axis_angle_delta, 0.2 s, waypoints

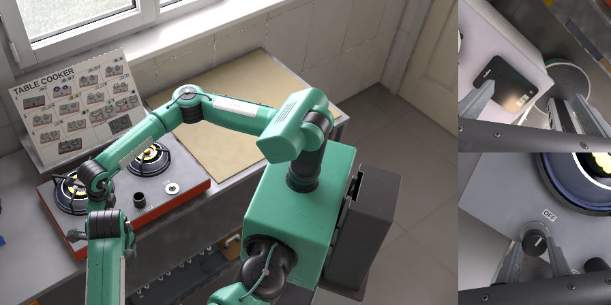R 627 74 116, 1 0 -100, 23 -97 0, 34. L 406 312 322, 0 0 -100, 0 -100 0, 110. Base. Camera -18 764 1428, 22 -63 -75, -93 -36 3

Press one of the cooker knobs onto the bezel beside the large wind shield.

right position: 0.0 0.0 -0.6; gripper: 0.0
left position: 0.0 0.0 0.0
base: 0.0 0.0 0.0
